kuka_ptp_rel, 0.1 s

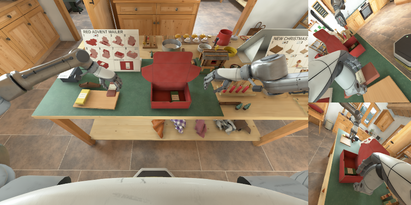R joints 92 88 -129 115 0 15 74, 542 -294 965, 9 15 -99, 50 85 17, 30, tips 15 28 134, 25 74 136, 6 74 136, -12 75 132. L joints 50 61 -53 99 103 -63 -56, 616 248 885, 5 0 -100, 3 100 0, 47, tips 13 -14 134, 26 -77 135, 6 -78 135, -11 -78 131. Torso joints 738. Base. Head 0 54. Camera 128 0 1427, 58 0 -82, 0 -100 0

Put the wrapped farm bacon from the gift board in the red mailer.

R: PTP_REL {A1 -0.63, A2 -0.09, A3 0.44, A4 -0.03, A5 0.19, A6 -0.18, A7 -0.37}
R: GRIP(29.6)
L: PTP_REL {A1 0.95, A2 -1.76, A3 -1.29, A4 1.01, A5 -2.43, A6 1.35, A7 3.38}
L: GRIP(32.6)
L: SET_thumb({thumb_x -1.0, thumb_y 0.1, thumb_z -0.2})
SET_torso({t1 2.4})
